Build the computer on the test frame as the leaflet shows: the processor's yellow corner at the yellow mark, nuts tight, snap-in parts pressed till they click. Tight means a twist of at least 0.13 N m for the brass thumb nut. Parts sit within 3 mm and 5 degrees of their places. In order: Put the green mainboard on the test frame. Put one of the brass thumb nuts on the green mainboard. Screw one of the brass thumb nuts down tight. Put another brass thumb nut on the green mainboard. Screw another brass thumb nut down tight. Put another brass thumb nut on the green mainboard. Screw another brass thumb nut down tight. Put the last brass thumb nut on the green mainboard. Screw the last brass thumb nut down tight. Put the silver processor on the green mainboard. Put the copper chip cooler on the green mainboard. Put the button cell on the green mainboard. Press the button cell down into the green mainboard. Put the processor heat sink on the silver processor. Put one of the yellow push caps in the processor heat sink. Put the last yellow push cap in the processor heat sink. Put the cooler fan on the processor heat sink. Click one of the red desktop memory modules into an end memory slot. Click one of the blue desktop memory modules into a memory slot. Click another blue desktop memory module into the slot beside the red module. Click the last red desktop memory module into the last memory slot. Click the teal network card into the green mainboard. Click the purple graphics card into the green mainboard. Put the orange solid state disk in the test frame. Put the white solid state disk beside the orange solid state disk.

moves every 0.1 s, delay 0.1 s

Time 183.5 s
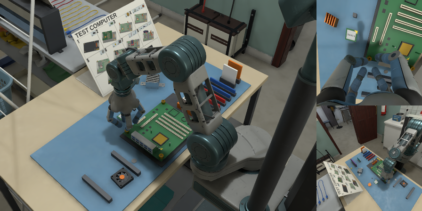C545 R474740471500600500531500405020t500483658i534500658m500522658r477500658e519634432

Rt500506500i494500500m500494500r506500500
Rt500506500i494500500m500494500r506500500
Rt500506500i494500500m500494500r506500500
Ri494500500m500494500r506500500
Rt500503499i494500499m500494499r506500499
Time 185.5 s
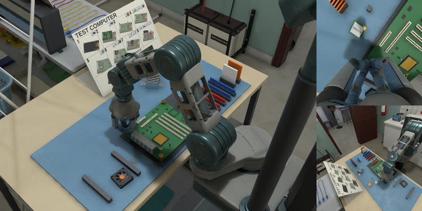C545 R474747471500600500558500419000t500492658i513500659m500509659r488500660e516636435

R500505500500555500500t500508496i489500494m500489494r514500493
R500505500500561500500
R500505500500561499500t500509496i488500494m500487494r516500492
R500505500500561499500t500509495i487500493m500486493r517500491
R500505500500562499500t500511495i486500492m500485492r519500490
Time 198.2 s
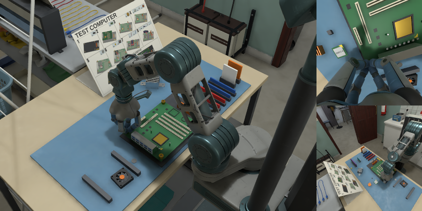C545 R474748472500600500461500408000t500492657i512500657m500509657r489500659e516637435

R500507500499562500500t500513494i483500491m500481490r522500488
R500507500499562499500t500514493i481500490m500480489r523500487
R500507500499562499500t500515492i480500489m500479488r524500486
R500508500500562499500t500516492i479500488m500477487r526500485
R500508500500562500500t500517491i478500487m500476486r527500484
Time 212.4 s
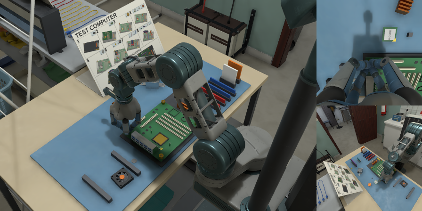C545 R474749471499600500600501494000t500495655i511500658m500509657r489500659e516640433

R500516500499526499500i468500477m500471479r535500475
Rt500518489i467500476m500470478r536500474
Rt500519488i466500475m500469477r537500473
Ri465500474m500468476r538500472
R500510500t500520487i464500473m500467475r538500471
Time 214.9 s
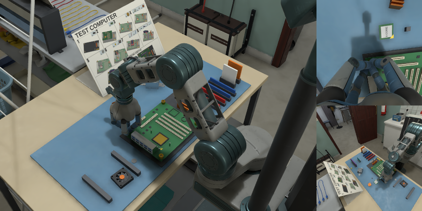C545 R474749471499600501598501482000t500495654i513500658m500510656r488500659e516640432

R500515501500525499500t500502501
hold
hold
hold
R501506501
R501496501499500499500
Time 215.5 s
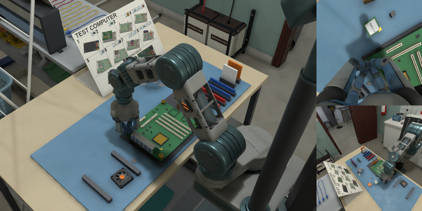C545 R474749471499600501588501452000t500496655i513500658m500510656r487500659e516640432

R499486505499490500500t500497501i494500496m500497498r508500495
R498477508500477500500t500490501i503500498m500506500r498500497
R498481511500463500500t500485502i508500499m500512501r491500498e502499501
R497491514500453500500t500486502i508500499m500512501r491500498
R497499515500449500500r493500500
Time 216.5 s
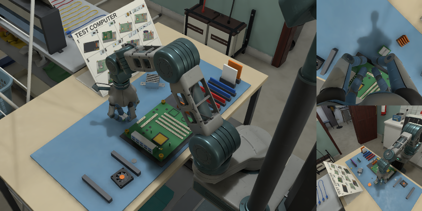C545 R472742482500600500572500570026t500478658i522500657m500523657r478500657e515640438

R497502516500449501500e496505512
R496502515500448501500e496507510
R497503515500448500500
R496504515500449500500
R497508514500453500500
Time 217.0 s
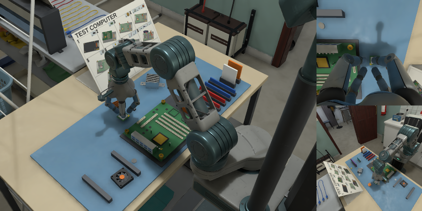C545 R470742491500600500484500599026t500478658i522500657m500523657r478500658e513642444

R497512512500458500500
R498515508500471500500
R499516505500484500500
R500510501500493500500
hold
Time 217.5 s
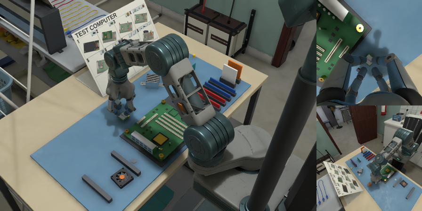C545 R469749496500600499428501570026t500478658i522500657m500523657r478500658e509645451

hold
hold
R500504501501499501500
R500509501501498501500
R500511501
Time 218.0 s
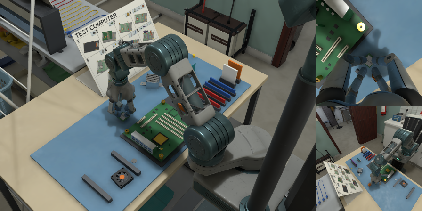C545 R469751496500600500426500568026t500478658i522500657m500523657r478500658e509646451

R500510500
R500506500
hold
hold
Rt500505500i496500500m500495500r505500500
hold
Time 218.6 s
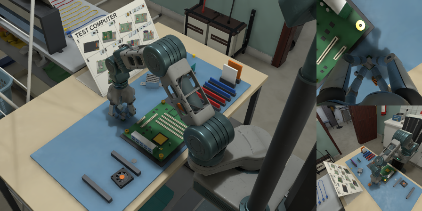C545 R469754496500600500426499567026t500478658i522500657m500523657r478500658e508647452

Rt500506500i496500500m500495500r505500500
Rt500506500i496500500m500495500r505500500
Rt500506500i496500500m500495500r505500500
Rt500506500i496500500m500495500r505500500
Rt500501499i496500500m500500499r501500499
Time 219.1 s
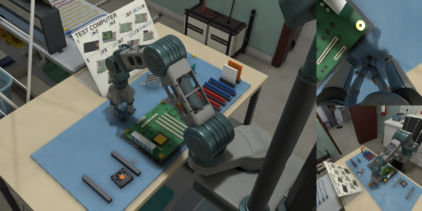C545 R469754496500600500426499567011t500486658i516500657m500516658r485500658e508647452

Rt500503498i499500499m500497498r503500498
Rt500506497i494500497m500492496r508500496
Rt500509496i490500494m500487494r513500494
Rt500511495i488500494m500485493r515500493
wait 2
R500492500
R502483498500503500500
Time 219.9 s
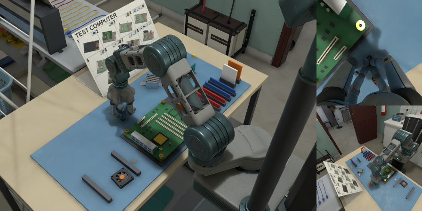C545 R469754496500600500426499567011t500487658i515500658m500516658r485500658e508647452

R511478491500512500500
R521479482500523500500
R530483474500535500500e523483472
R537488469499544500500e528485467
R541492466499548500500e530483466
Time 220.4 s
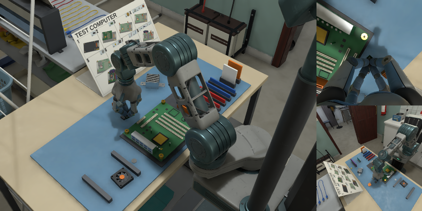C545 R477745490499600501451499587011t500487658i515500658m500516658r485500658e516640443

R542494464500549499500
R541497465500549499500
R540499466499547499500
R535503471499541499500
R528508477499533499500
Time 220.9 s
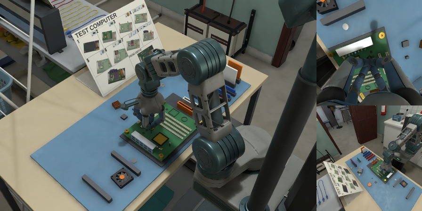C545 R498742471500600501537499593011t500487658i515500658m500516658r485500658e532631425

R517513486500521499500
R508515493500510500500
R503511497
hold
R500500500500500499500
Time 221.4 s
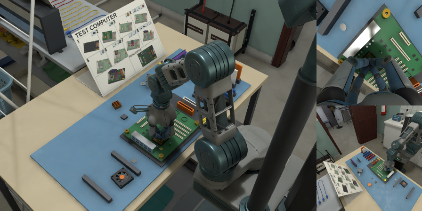C545 R507748464500600501567500575011t500487658i515500658m500516658r485500658e535630422

hold
R500500501500500500500
hold
R500500500
R499502499
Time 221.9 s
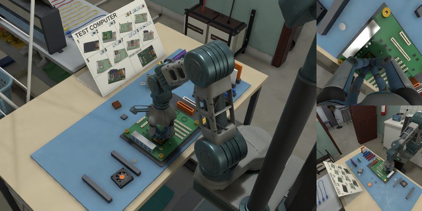C545 R507748464501600501567499574011t500487658i515500658m500516658r485500658e534630423

R498505499
R499506499
R499505500
R500503500
hold
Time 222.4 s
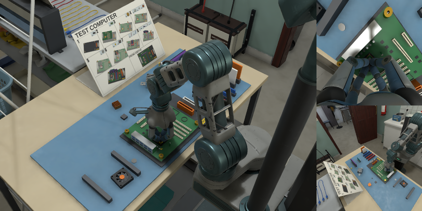C545 R506750463501600500567499574011t500487658i515500658m500516658r485500658e533631424

hold
Rt500510495
Rt500506496i492500495m500490494r509500494
Rt500498498i500500498m500498497r500500497
Rt500493499i505500500m500504499r494500499
Rt500492500i506500501m500505500r493500500
Ri506500501
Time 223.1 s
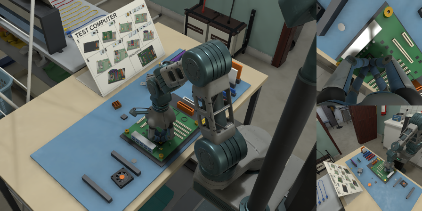C545 R506750464501600501567499574013t500484657i516500656m500516657r484500657e533631424

Ri503500500
Ri501500500r499500500
hold
hold
R500491500
R499482502t500494500i506500500m500506500r494500500
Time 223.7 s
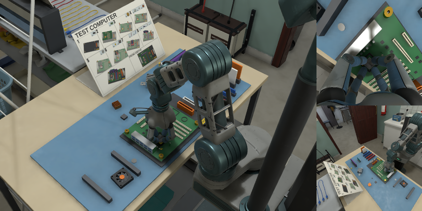C545 R506750463501600500567499574024t500478657i522500657m500521658r478500657e533631424

R492476509499494501500t500492500i508500500m500509500r492500500
R483476519499486501500
R472484531499477501500m500504500
R463493540499470501500
R458499545499467502500e472516540
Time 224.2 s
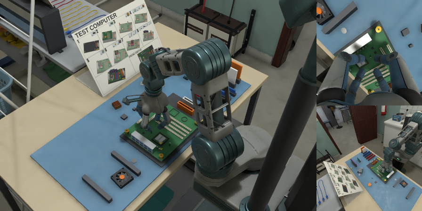C545 R497740473499600499546501589040t500470657i529500657m500530658r471500657e533630425

R458502547500466503500e473519540
R459502546500466503500e473520541
R458503546500466503500e473521542
R458505546501466503500
R460507544501467503500
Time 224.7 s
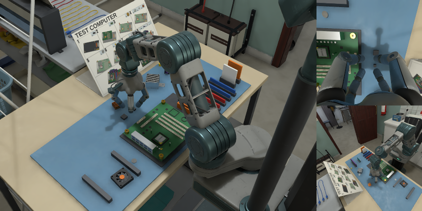C545 R475740498497600497484503599041t500470657i530500657m500530658r470500657e517640447

R465512538501472503500
R473517530501478503500
R484520517501487503500
R493519507501495502500
R498512501
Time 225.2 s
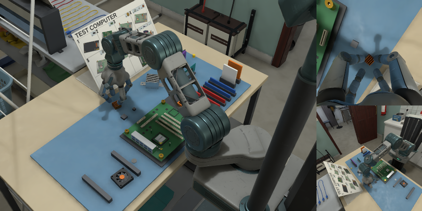C545 R461748513495600496447501585041t500470657i530500657m500530658r470500657e506652466

R500504500
hold
hold
R500494500500495500500
R500488500500487500500
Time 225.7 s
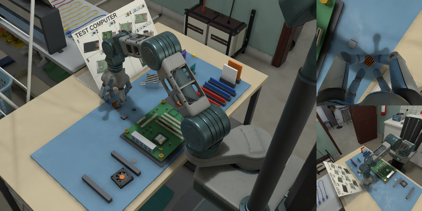C545 R460750513494600496446500584041t500470657i530500657m500530658r470500657e506653466

R500488500501474500500
R500492500501463499500e498501499
R499496500501455499500
R499499500501450499500
R500500500500448499500
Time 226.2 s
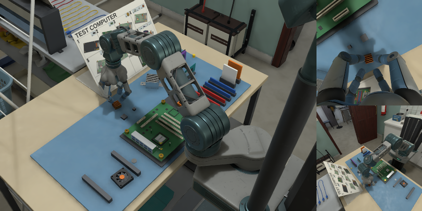C545 R460746513498600495407500537041t500470657i530500657m500530658r470500657e506653466

R500501500500449499500
R499503500499452500500
R500506500499457500500e495506502
R501510501499469500500
R500512499499481499500
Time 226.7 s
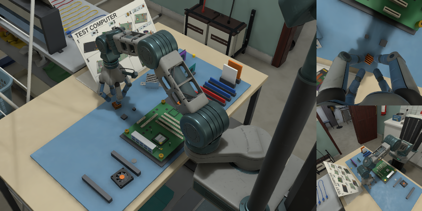C545 R460748514503600494411500453041t500470657i530500657m500530658r470500657e503654468

R500508500500492499500
R500503500500498500500
R500500500
hold
hold
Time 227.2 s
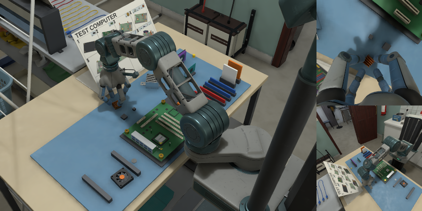C545 R460750513504600494417500444041t500470657i530500657m500530658r470500657e502655469

hold
R500506499501501500500
R500512499
R500514500500501500500
R501513500
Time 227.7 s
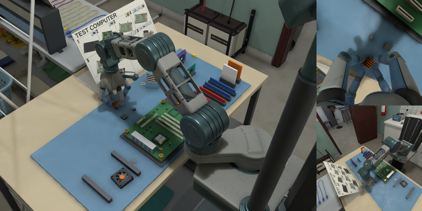C545 R460754513504600495417500444041t500470657i530500657m500530658r470500657e501656469

R500508500
hold
R500500500
Rt500505500i495500500m500495500r505500500
hold
Rt500505500i495500500m500495500r505500500
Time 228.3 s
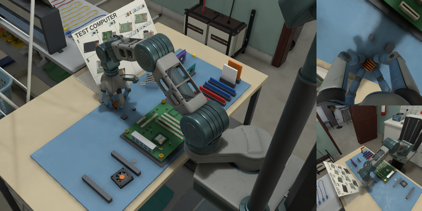C545 R460756513504600494417500445039t500471657i529500657m500529658r471500657e501658470

Rt500505500i495500500m500495500r505500500
Rt500505500i495500500m500495500r505500500
Rt500500499i495500500m500495500r505500500
Rt500505498i493500497m500493497r507500497
Rt500514493i479500489m500479489r521500489
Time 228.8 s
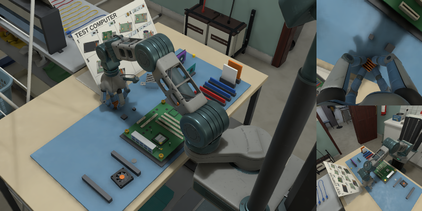C545 R460756513504600494417500445026t500477657i522500658m500522658r478500658e501658470

Rt500523488i467500479m500468479r532500479
Rt500524486i465500476m500465476r535500476
Rm500466477r534500477
Rt500523487i466500477
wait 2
R501490500500501500500
R505480499500503500500
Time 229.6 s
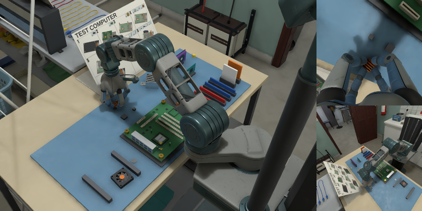C545 R460757513504600494417500445023t500479656i521500657m500521657r479500657e501658470

R518476496501511500500
R533478492501521500500
R548482488501530500500
R559487486500536500500
R563491485500539500500
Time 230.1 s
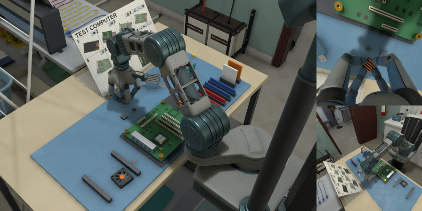C545 R473746510502600495404500471023t500479656i521500657m500521657r479500657e510647463

R564492485499539500500
R564494485499539500500
R563496485499539500500e531486478
R555500486498534499500
R545506489498528499500
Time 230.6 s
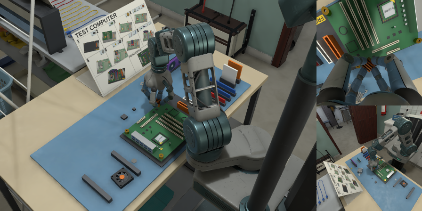C545 R507743502496600496409499542023t500479656i521500657m500521657r479500657e529635450

R529513495499518499500
R515516497499509499500
R506510498
R501503500500501500500
R500500500
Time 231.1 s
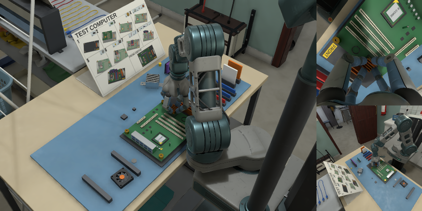C545 R521748499496600495425500566023t500479656i521500657m500521657r479500657e534634450

R500500500
hold
R500503500500500499500
R500506500500500498500t500522488i466499477m500466477r534499477
R500506500
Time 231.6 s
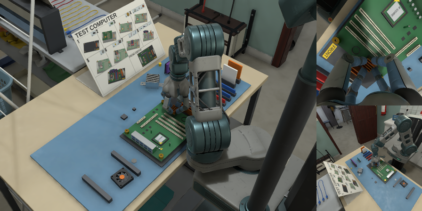C545 R521749499496600495426501567023t500479656i521500657m500521657r479500657e534634450

R500505500
hold
R500501500
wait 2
R500503500
R500506500
R500508500
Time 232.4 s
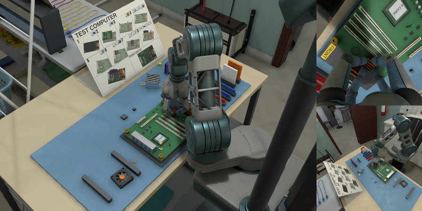C545 R521751499497600495426501567023t500479656i521500657m500521657r479500657e534635452

R500509500
R500509500t500523487
R500508500
R500503500
R500498500
R500498500
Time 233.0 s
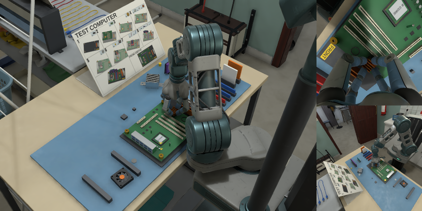C545 R521751499497600495426501567023t500479656i521500657m500521657r479500657e533635452

R500498500
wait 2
Rt500512495i481500491m500482491r518500491
Rt500501500i499500500m500501500r500500499
Rt500498500i502500500m500502500r498500500
Rt500497500i503500500m500503500r497500500
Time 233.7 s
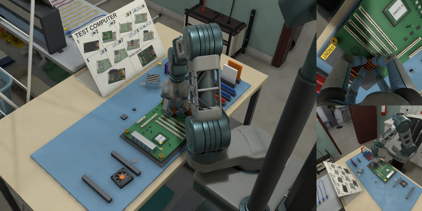C545 R521751499497600495426501567026t500477657i523500658m500523657r477500657e534635452

Rt500498499i502500499
hold
Ri501500500m500501500r499500500
Rt500499500i502500500m500502500r498500500
R500496500t500498501
R500490500m500502500
R500485500
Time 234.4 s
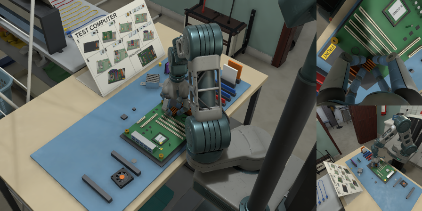C545 R521750499497600495426501567033t500474657i526500657m500526657r474500657e534635451

R500484500
R500488500i501500500
R500494500500500500500
Rt500499500
hold
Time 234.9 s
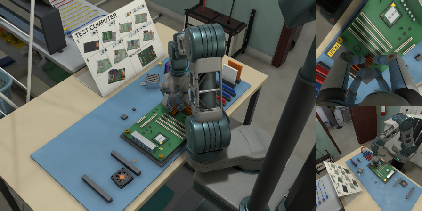C545 R521743499497600495426501567035t500473657i527500657m500527657r473500657e534633447

hold
Rt500497501i505500502m500503501r494500502
Rt500481505i524500506m500519505r474500506
Rt500459506i554500503m500543506r445500503
Rt500445500i579500487m500556500r421500487
Rt500458496i564500482m500548495r437500482
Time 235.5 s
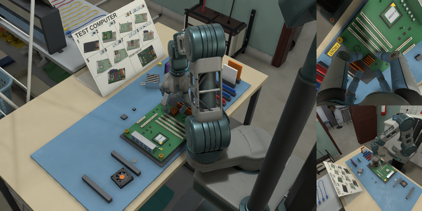C545 R521743499497600495426501567075t500452663i551500663m500546663r448500663e534633447

Rt500475494i538500483
Ri516500490r484500490
Ri511500492r488500491
Ri508500493r490500492
R500496500i507500494
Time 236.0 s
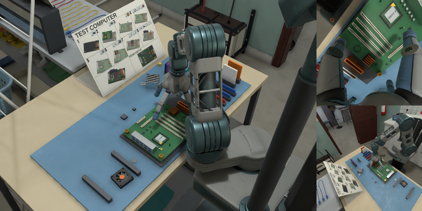C545 R521743499497600495426501567160t500407658i617500644m500593658r382500644e534633447

R499488499
R494483491500502500500t500511500m500488500
R484482477501505499500t500512500
R475487463501508498500t500510499m500490499
R469493455502509497500t500510499m500490499
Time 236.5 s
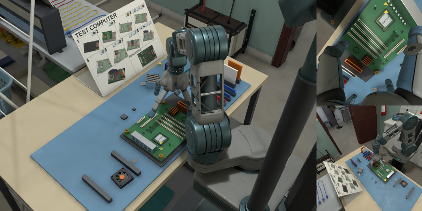C545 R518737494497600496428501569149t500416658i624500638m500584658r376500638e535630440

R467498452502510497500t500511500m500489500
R466501451501510497500t500512500m500488500
R466504450501510498500t500512500m500488500
R466505451502510498500t500512500m500489500
R467508451502510498500t500512500m500489500
